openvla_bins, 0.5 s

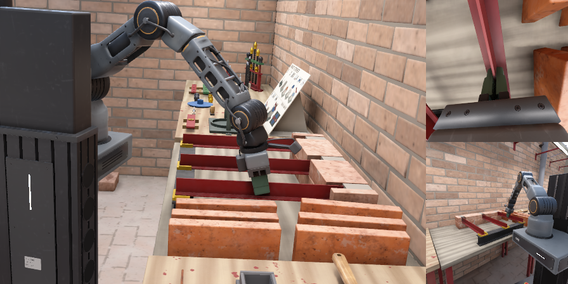R 121 116 1257, 19 95 26, 2 26 -96, 3. Base. Camera 1298, 6 -96 -26

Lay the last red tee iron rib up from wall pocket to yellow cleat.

128 136 129 128 128 128 118 128 128 128
